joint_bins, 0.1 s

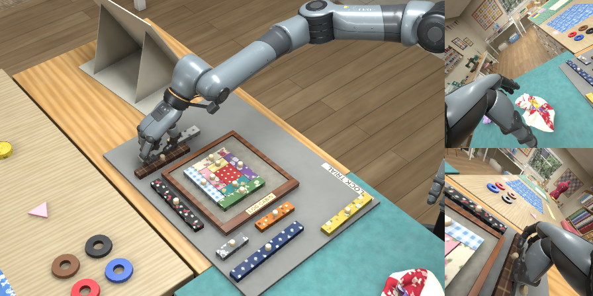R joints 12 77 -11 75 70 -46 12, 573 -664 30, 7 -2 -100, 95 -31 7, 11, tips 17 27 107, 26 66 109, 6 43 75, -13 40 66. L joints 101 49 -62 99 -104 94 -110, 505 -30 287, 0 0 -100, -100 0 0, 96, tips 17 13 122, 29 -106 123, 6 -107 125, -18 -107 121. Torso joints 652. Camera 1352 80 1114, -58 -41 -70, -58 81 0

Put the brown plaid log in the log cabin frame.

129 127 127 127 128 129 127 11 128 129 128 128 127 128 128 128 128 128 128 128 128 128 128 128 128 128 128 255 128 128 128 128 128 128 128 128 128 128 128 128 128
